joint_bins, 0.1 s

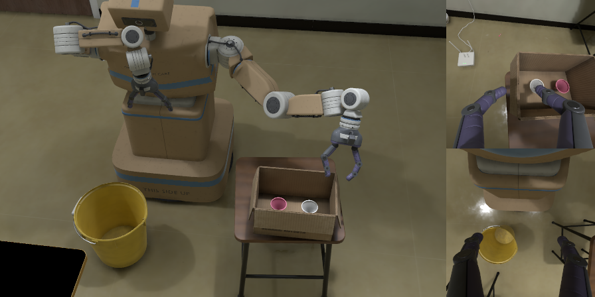R joints 151 -10 -84 97 -80 44 114, 295 14 630, -13 0 -99, 0 100 0, 126, tips 0 -74 146, 0 74 147. L joints 96 38 43 56 3 -111 39, 547 673 643, 59 -10 -80, 1 -99 14, 49, tips 0 34 146, 0 -32 146. Torso joints 39. Camera 1588 499 1872, -67 -12 -74, -14 99 -3

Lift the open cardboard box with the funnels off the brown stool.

128 128 128 128 128 128 128 255 128 128 128 128 128 128 125 127 131 127 128 132 126 81 128 128 128 128 128 128 128
